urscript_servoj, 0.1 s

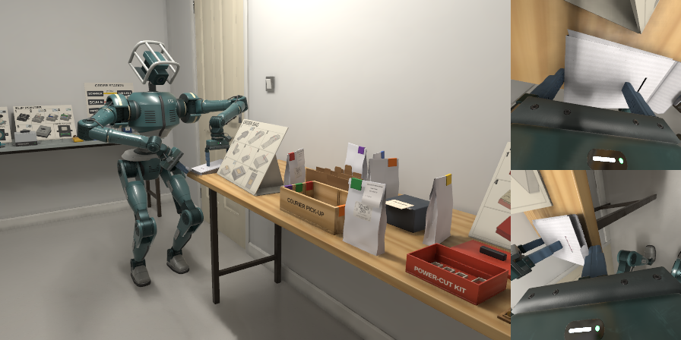R joints 76 42 -96 101 -74 39 -132, 452 -27 17, 4 71 -70, -5 -70 -71, 0. L joints 97 37 -108 100 -87 75 -123, 465 153 37, 1 0 -100, -7 -100 0, 103. Torso joints 279. Base. Camera 2108 -826 435, -78 58 -22, 60 80 0
servoj([1.3258, 0.7288, -1.6688, 1.7623, -1.2941, 0.6795, -2.2991]) # right
rq_move(255) # right
servoj([1.6969, 0.6422, -1.8915, 1.7400, -1.5136, 1.3078, -2.1411]) # left
rq_move(16) # left
set_torso([0.279])
set_base([0.000, 0.000, 0.0000])

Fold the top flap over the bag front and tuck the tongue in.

servoj([1.3510, 0.7092, -1.6642, 1.7689, -1.3014, 0.6893, -2.2569]) # right
servoj([1.6945, 0.6402, -1.8948, 1.7381, -1.5157, 1.3085, -2.1413]) # left
rq_move(15) # left
